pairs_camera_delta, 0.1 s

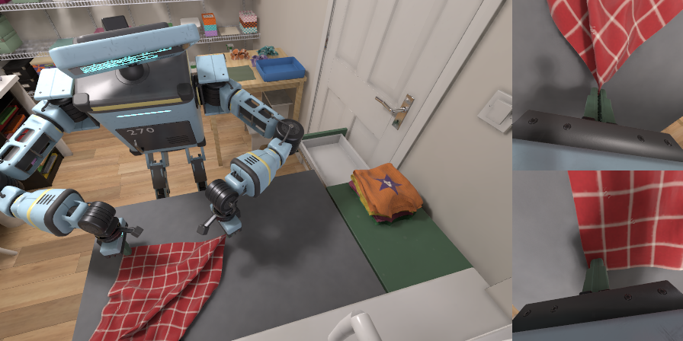R -440 276 810, 1 69 72, 22 70 -68, 0. L -94 211 800, 0 69 73, -58 -59 56, 3. Base. Camera 1553, 0 -69 -73

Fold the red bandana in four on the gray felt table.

R: position x=-2 y=-11 z=+14 rotation rx=+0.4 ry=-0.2 rz=+0.1 | L: position x=+0 y=+0 z=+0 grip=+2 | base forward=+0 left=+0 turn_left=+0.0
